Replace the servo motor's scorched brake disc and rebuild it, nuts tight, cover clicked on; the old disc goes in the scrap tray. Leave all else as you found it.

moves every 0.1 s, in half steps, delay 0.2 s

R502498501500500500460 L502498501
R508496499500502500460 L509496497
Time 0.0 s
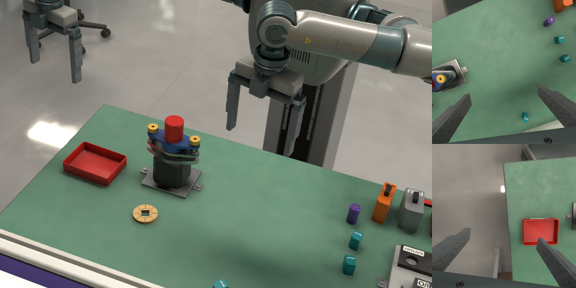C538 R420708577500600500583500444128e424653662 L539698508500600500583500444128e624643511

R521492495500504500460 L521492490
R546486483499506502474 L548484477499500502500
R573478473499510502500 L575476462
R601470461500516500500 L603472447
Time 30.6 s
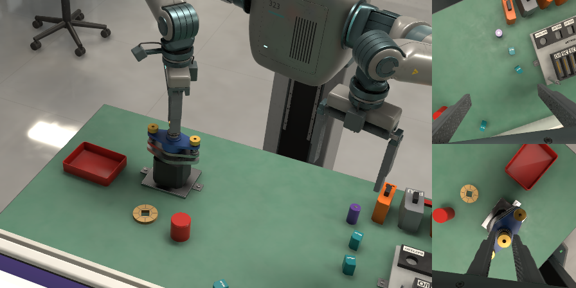C538 R494720545500600500508500600033e461621618 L581698485500600500583500444128e659651514

hold
R498498503
R498498503
hold
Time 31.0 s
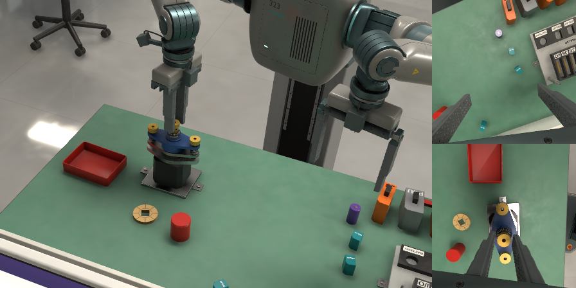C538 R494719545500600500555500584032e465618618 L581698485500600500583500444128e659651514

R500498503500484500468
R500498503500440500500
R500500503500394500500
R500498503498364499500e457548495
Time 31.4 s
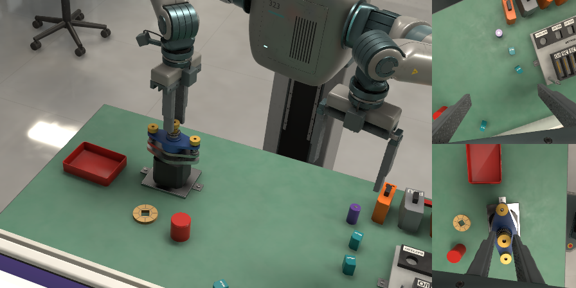C538 R494719545500600501550500586025e464619618 L581698486500600500583500444128e659651514

R500498503498354499500
R500498503498352499500
R500498503500352500500
R500498503501354498500e469552493
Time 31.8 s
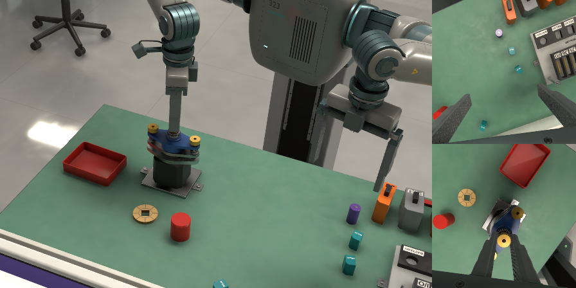C538 R494719545499600500474500596025e456627618 L581698485500600500583500444128e659651514

R500498503501354498500
R500498503501352498500
R499498502500352500500e477548491
R499498502500352500500
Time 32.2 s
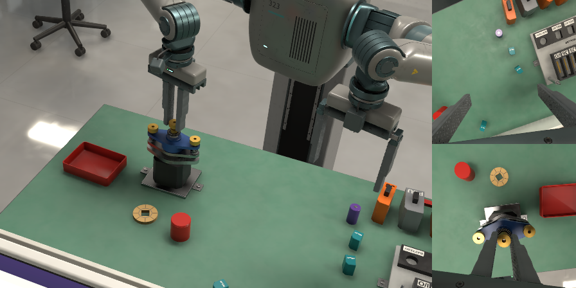C538 R494719545499600500408499540025e451635617 L581698486500600500583500444128e659652514

R500498503501354498500
R500498503501354498500e484540491
R500498503501356498500
R500498503500358500500
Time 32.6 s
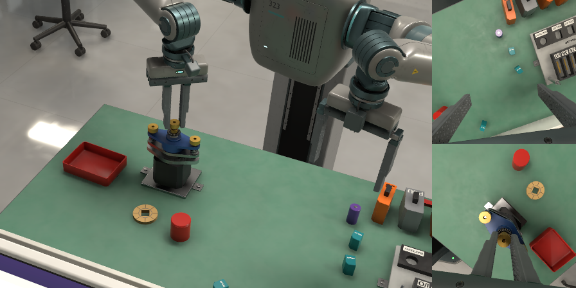C538 R494719545499600500411500454025e448643616 L581698486500600500583500444128e659651514

R500498503501360498500
R500498503501360498500e491536491
R500498503501360498500
R500498503501358498500
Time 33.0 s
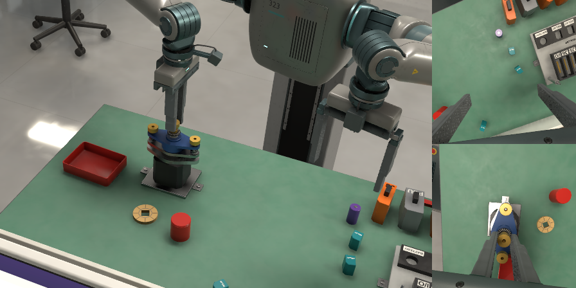C538 R494719545499600500478500403025e445649615 L581698485500600500583500444128e659651514

R500498503501358498500e494532491
R500498503500358500500
R500498503500360500500
R500498503500360500500e497530491
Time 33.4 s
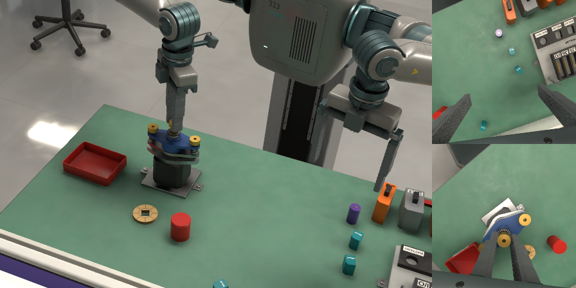C538 R494719545500600500559500419025e444654614 L581698485500600500583500444128e659651514

R500498503500360500500
R499498502500388500500
R499498502500434500510
R499498502500504500508e504494498
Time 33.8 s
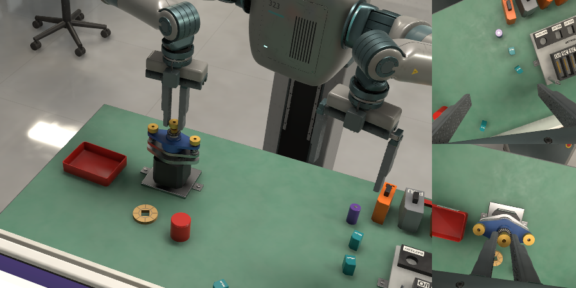C538 R494719545500600500600500491025e443659613 L581698486500600500583500444128e659651514

R499498502500570500500
R499498502500616500500
R500498503500636500500
R500498503500642500500e508472503
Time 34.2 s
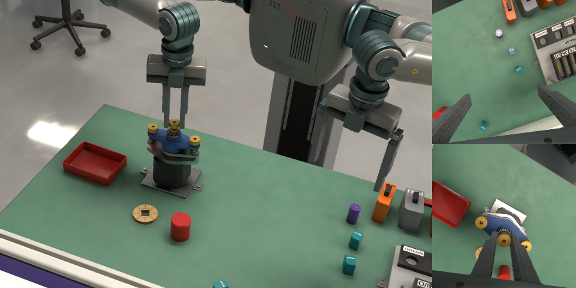C538 R494719545500600500599500484025e443657613 L581698486500600500583500444128e659651514

R499498504500642500500
R499498504500640500500
R499498504500640500500
R499498502500640500500e509474501
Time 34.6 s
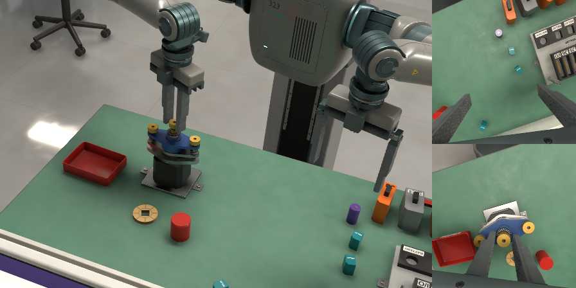C538 R494719545500600500553500415033e444652614 L581698485500600500583500444128e659651514

R499498502500642500500
R500498503500642500500
R500498503500640500500e512468504
R499498504499640502500
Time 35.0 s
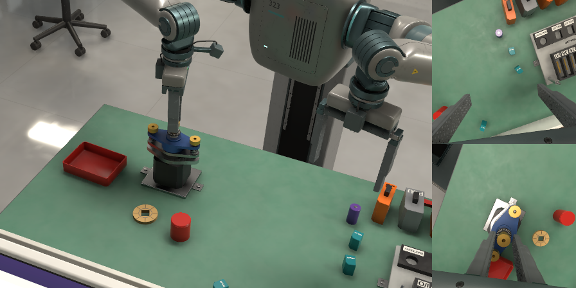C538 R494719545500600500471500404033e446647615 L581698485500600500583500444128e659651514

R498498503499642502500
R499498504499646502500e517466504
R500498503498648499500
R500498503498648499500e522460503
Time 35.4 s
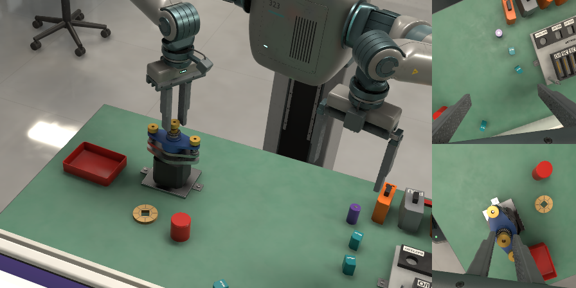C538 R494719545500600501409500459033e448640616 L581698486500600500583500444128e659651514

R500498503498648499500
R500498503500648500500
R500498503500648500500
R499498502500648500500e534456500
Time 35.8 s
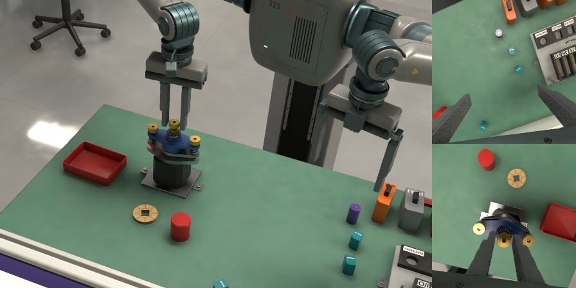C538 R494719545500600500411500546033e452633617 L581698486500600500583500444128e659651514

R498496503500648500500
R498498503500640500500
R499498504500598500500
R500498503500542500467
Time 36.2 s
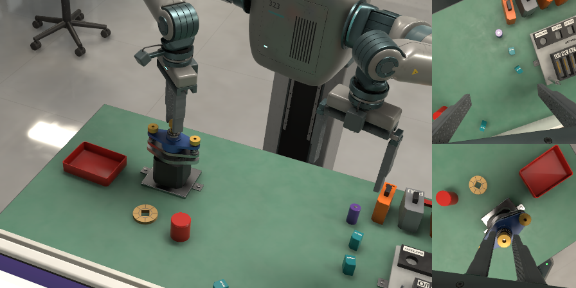C538 R494719545500600500481500598033e458625618 L581698485500600500583500444128e659651514

R500498503500466500500
R499498502500404500500
R499498502500368500500
R499498502500354500500e468550490
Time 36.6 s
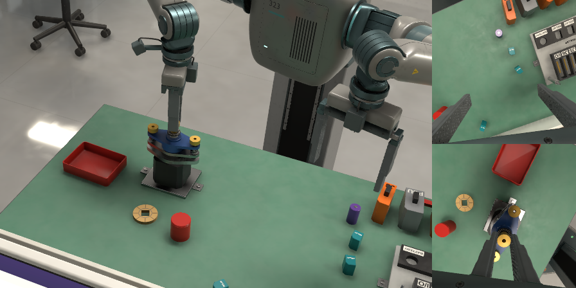C538 R494719545500600500498500600024e458625618 L581698485500600500583500444128e659651514

R499498502500352500500
R499498502500352500500
R499498502500352500500
R499498502500352500500e479546492
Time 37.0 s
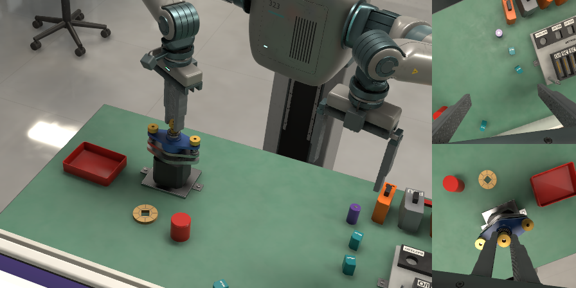C538 R494719545500600500422500563024e452633617 L581698486500600500583500444128e659651514

R499498502500352500500
R499498502500352500500
R499498502500354500500e484540491
R499498502500358500500
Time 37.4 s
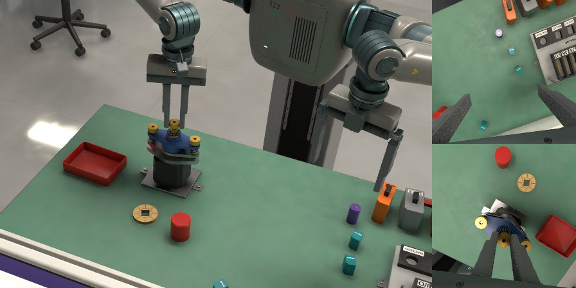C538 R494719545500600500402500478024e448641616 L581698486500600500583500444128e659652514

R500498503500360500500
R500498503501360498500e490536490
R500498503501358498500
R500498503500358500500
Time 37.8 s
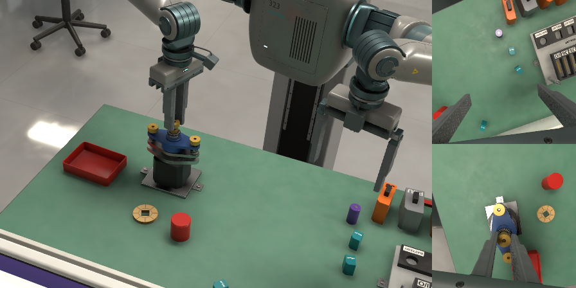C538 R494719545500600500453500412024e446647615 L581698486500600500583500444128e659651514

R500498503500358500500e494534491
R500498503500360500500
R500498503500360500500
R500498503500360500500e497528491
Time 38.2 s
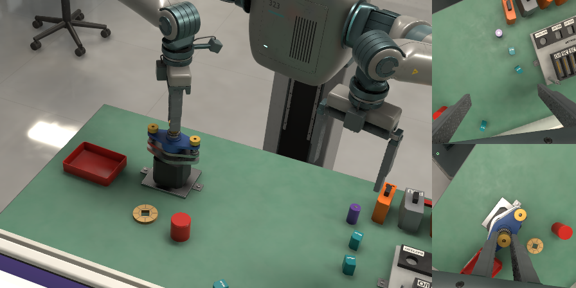C538 R494719545500600500537500407024e444653614 L581698485500600500583500444128e659652514

R500496503500358500500
R500496503500358500500
R499494504500378500500
R498492503500418500500
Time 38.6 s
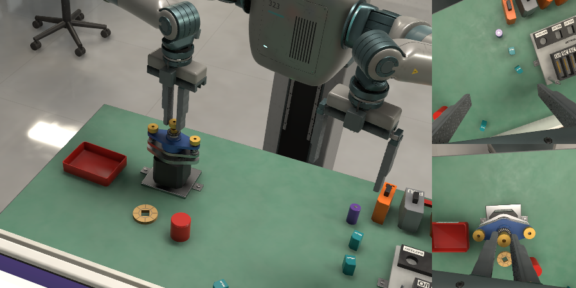C538 R494719545500600500594500467024e443657613 L581698486500600500583500444128e659651514

R499492502500458500500
hold
R500496503
R499496504500498500500
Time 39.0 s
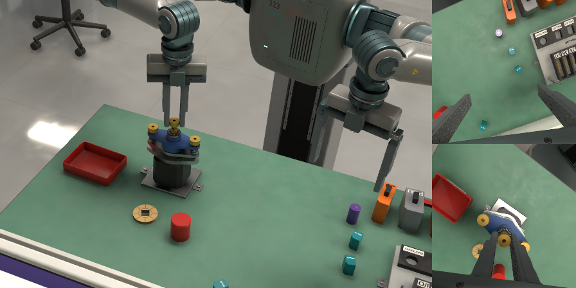C538 R494718545500600500599500513024e443659613 L581698485500600500583500444128e659651514

hold
hold
hold
R500488503500502500500
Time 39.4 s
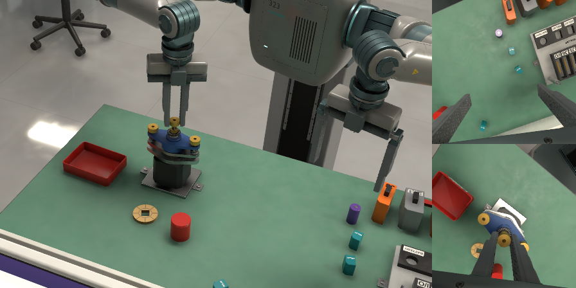C538 R494718545500600500599500515024e443659613 L581698486500600500583500444128e659651514

R502476504500506500500e506484499
R508456513499522502500e509464504
R518442527499544502500e509448511
R531444546500574500500e510434521
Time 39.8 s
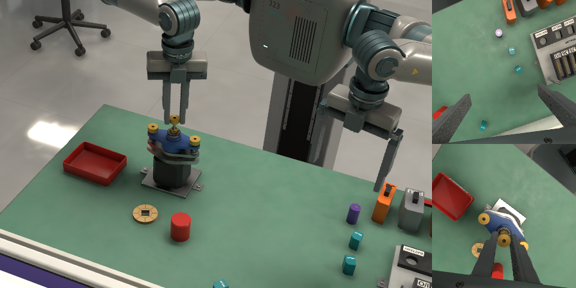C538 R494714545500600500599500510024e444656613 L581698485500600500583500444128e659651514

R543456561501598498500e508432527
R550486572501612498500
R553512574501614498500
R550540572501614498500
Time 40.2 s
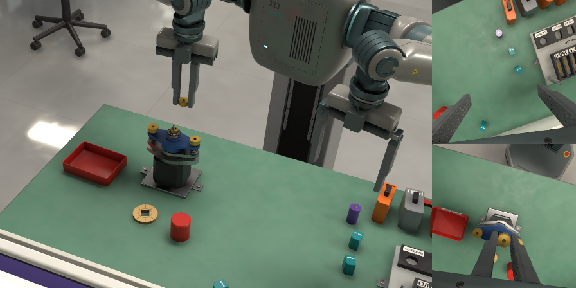C538 R501707554499600500591501459024e445645618 L581698486500600500583500444128e659651514

R546562564501614498500e501486508
R542578559500614500500e503494500
R536592550500614500500e506500492
R529600542498616499500e506510485
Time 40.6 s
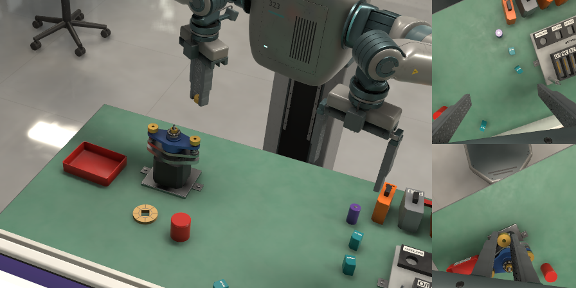C538 R510716565499600500544500410024e445641620 L581698486500600500583500444128e659652514

R522606532498618499500e505518479
R516610526498618499500e507528473
R511612520500616500500e510536465
R507610515498614499500e510542465
